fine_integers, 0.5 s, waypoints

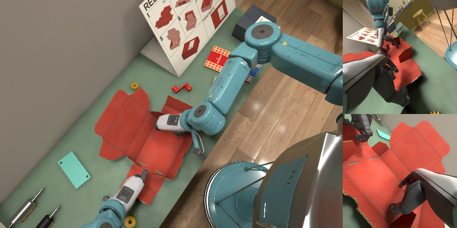R 506 -58 16, 1 1 -100, 99 15 1, 37, tips 14 11 124, 15 82 125, 6 44 73. L 513 153 30, 1 -6 -100, 0 100 -6, 30, tips 16 -16 107, 16 -78 108, 6 -44 74. Base. Camera 417 109 770, 13 -29 -95, -91 -42 0
50556,-5824,1575,-20523,-23776,-149,3660,1433,1141,12363,1458,8247,12492,622,4355,7283,51255,15270,3046,2,31340,-977,2977,1561,-1601,10696,1584,-7804,10785,617,-4352,7435,0,0,0

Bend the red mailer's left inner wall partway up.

50365,-5948,405,-20492,-23799,-50,3923,1530,934,12409,1466,8443,12530,623,4356,7296,51388,13015,5677,-1106,31967,-1116,2719,1499,-1815,10610,1572,-7817,10788,618,-4353,7447,-2,-8,-2
